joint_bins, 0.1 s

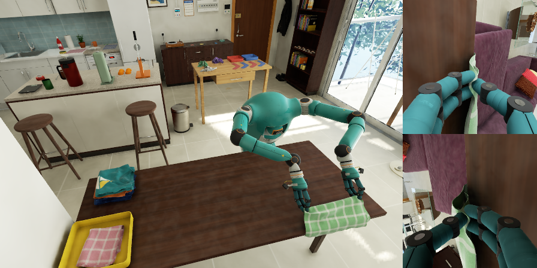R joints 122 59 -90 89 53 -58 -107, 750 -154 67, 73 -2 -68, -68 -1 -73, 0, tips 0 -11 146, 12 1 147, -12 1 147. L joints 122 57 -89 88 -127 59 74, 748 139 65, 73 1 -69, 69 0 73, 0, tips 0 11 146, 12 -1 147, -12 -1 147. Torso joints 315. Base. Camera 1253 -731 959, -81 14 -58, 20 98 -5

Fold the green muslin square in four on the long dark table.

127 132 128 139 126 124 134 0 128 128 128 128 128 128 128 128 128 130 132 124 139 126 130 136 0 128 128 128 128 128 128 128 128 128 127 128 128 128
